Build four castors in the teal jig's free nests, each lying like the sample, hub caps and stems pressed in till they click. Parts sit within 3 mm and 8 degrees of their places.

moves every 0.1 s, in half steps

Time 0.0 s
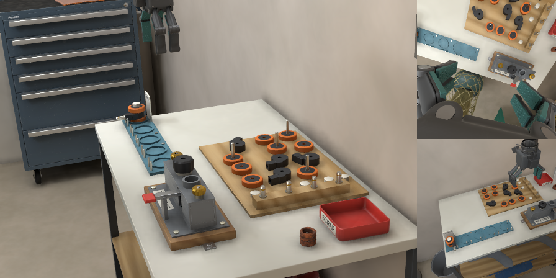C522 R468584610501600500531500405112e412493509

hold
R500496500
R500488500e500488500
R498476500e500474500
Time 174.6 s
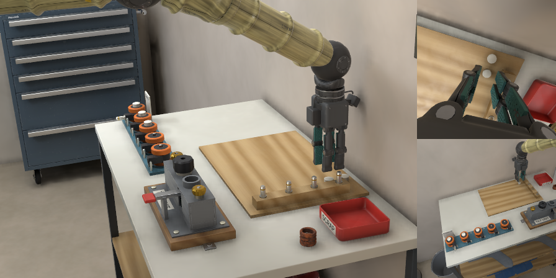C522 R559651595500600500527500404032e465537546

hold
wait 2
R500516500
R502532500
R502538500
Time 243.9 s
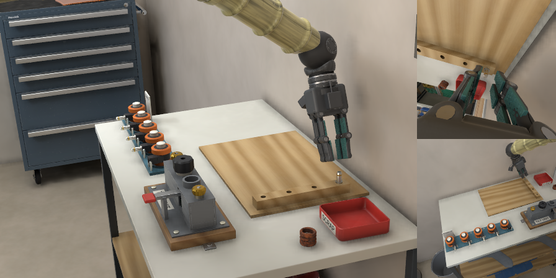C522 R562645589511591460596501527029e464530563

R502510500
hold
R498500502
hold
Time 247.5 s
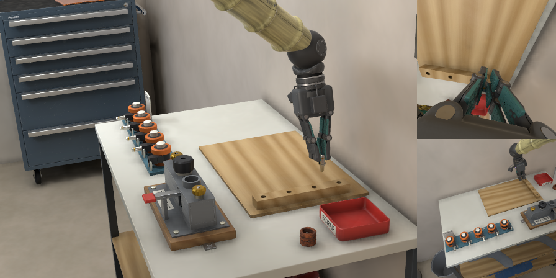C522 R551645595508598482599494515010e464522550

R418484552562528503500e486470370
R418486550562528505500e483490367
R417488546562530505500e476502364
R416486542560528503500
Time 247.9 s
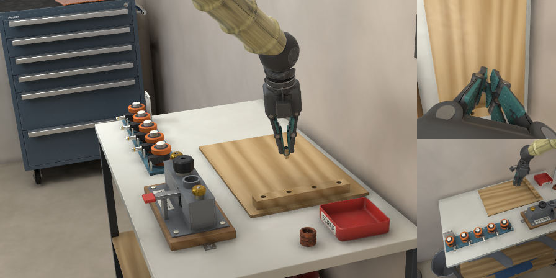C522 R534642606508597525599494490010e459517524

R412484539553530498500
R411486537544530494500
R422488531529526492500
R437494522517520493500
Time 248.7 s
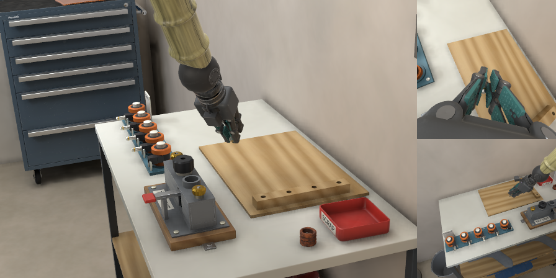C522 R504638617532578553589495455010e452489537

R435492510508524490500e478444632
R425492510510528490500e476460631
R410492511514532485500
R399492513515536483500
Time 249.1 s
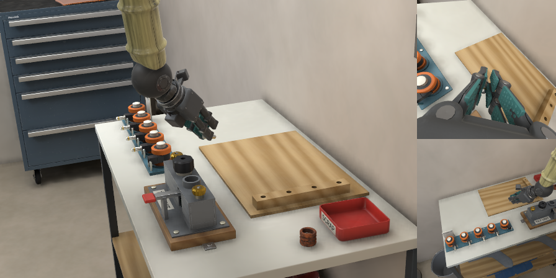C522 R488637619549570551577492437010e447480565

R393492516515538485500
R391492514517538485500
R391492514517536483500
R395494514517536485500
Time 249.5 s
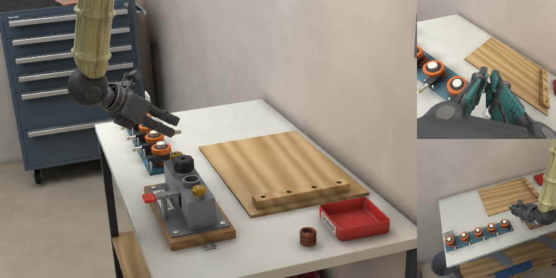C522 R465634621571557542555493417010e446485584

R401498513515536485500
R409512513515534485500
R419530513515530485500
R439552510512522490500
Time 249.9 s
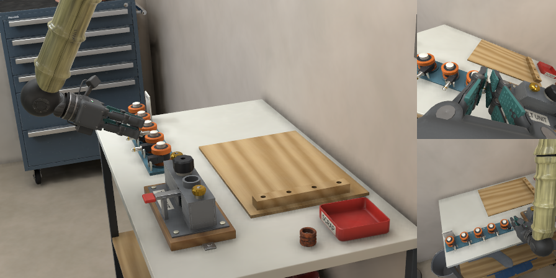C522 R445636623585545527532498405010e450504598

R461568507
R481560506
R491534504
R496514503
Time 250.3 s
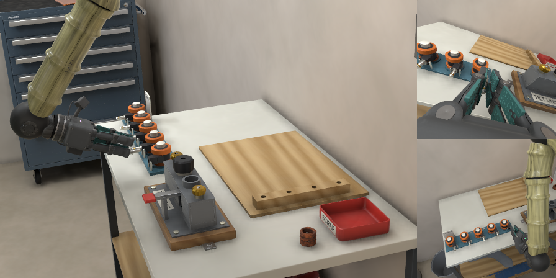C522 R440648624587542525527499404010e453522604

R500506500
R500504500
hold
hold
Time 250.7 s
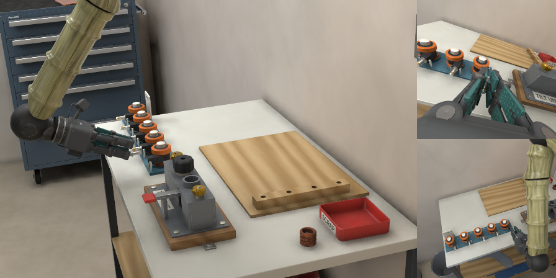C522 R440649624587542525527500404010e453523604

hold
R500500500
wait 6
R500516500
R500530500
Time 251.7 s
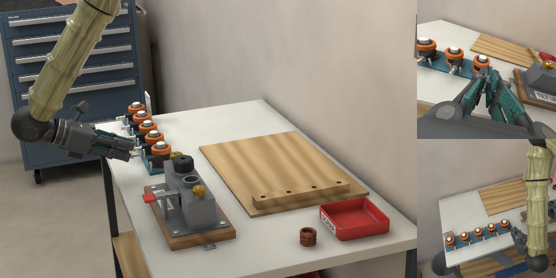C522 R440651624587542525527500404010e453524604

R507530503
R515520505
R517510505
R517504505
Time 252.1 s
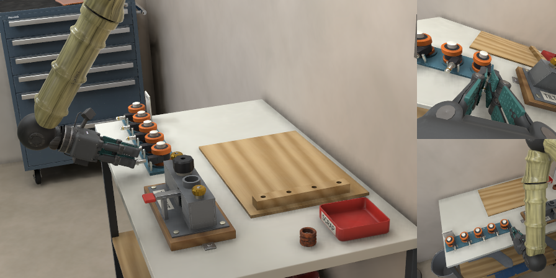C522 R443655625587542525527500404010e453528604

R518500507
R518498507
R511498504
hold
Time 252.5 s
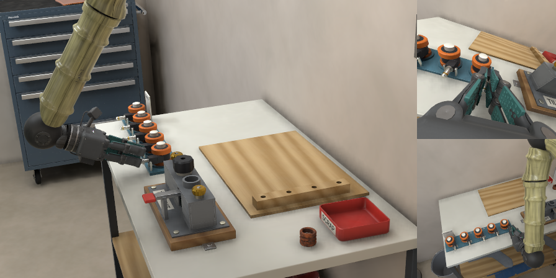C522 R446655626587542525527500404010e453526603

R500500500
hold
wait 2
R509500502
R517500505
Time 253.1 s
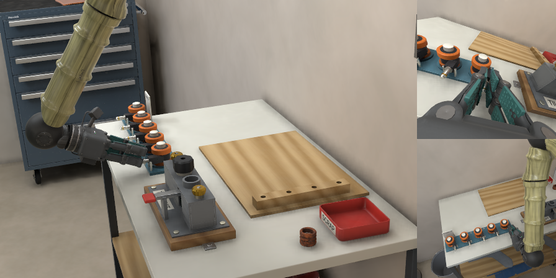C522 R448655626587542525528500404010e453526603

R519500505
R517502505
R517504505e504500489
R523506506
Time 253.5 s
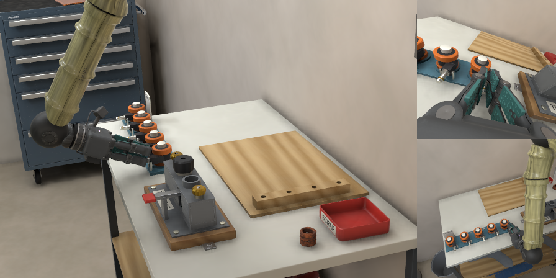C522 R450655627587543525528500404010e454524602

R524506508
R522506506
hold
hold
R509500502
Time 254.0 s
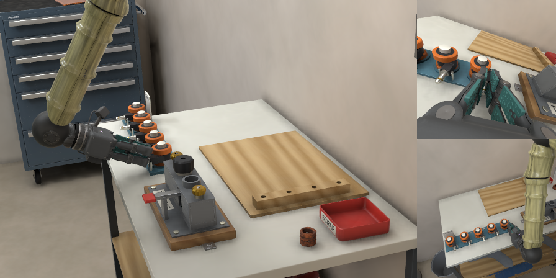C522 R450655627586544525528500404010e454524601

R498496500
R491498498
R485498497
R487498496
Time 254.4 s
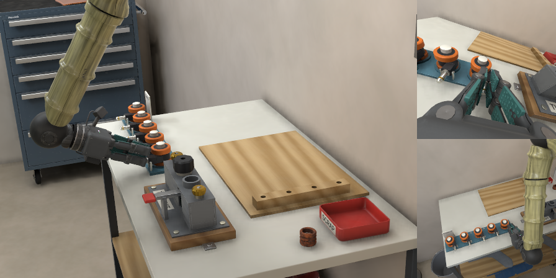C522 R449655627587542525528500404010e454525602

hold
hold
R500500500
R504500501
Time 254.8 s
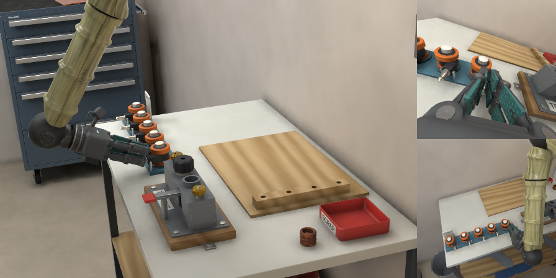C522 R449655627587542525527500404010e454525602

hold
hold
hold
R500500500500500500516
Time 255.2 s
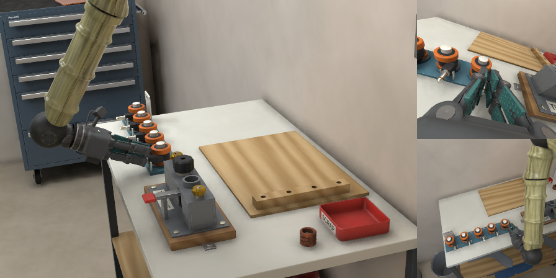C522 R449655627587543525528500404010e454525602

hold
hold
hold
hold
hold
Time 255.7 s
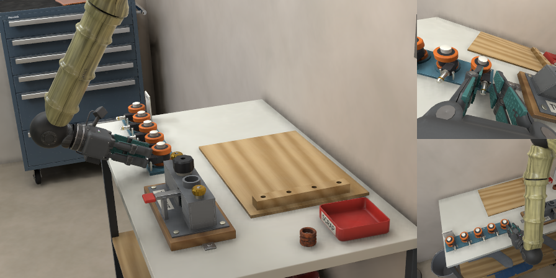C522 R449655627587543525528500404026e454525602

R498482500
R498462500500500500540
R498444500500502500540
R498432500500502500540
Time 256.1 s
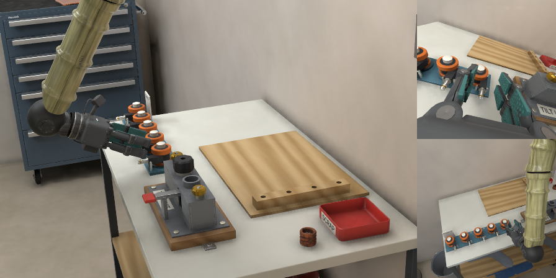C522 R449646627587543524527500404060e453517600

R496424499500500500524
R491424498
R491434498
R494448499
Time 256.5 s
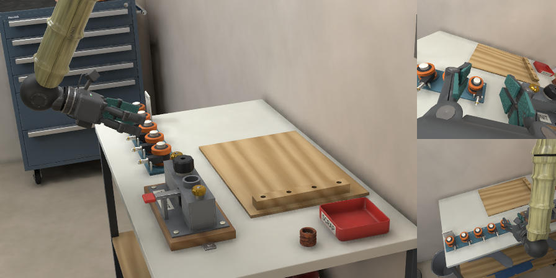C522 R447631626587543524527500404071e449501597

R498468500
R500486500
hold
hold
R498498500
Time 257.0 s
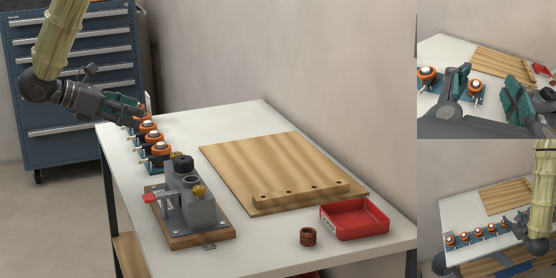C522 R447628626587543524527500404071e448496595

R498498500
hold
hold
hold
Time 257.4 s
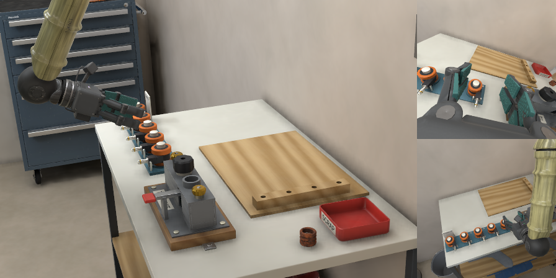C522 R447628626587543524527500404071e448496595

hold
hold
hold
hold
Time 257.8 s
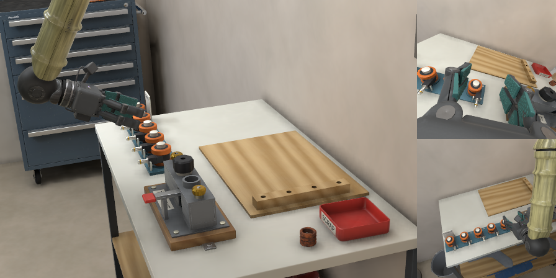C522 R447628626587543524527500404071e448496595

done
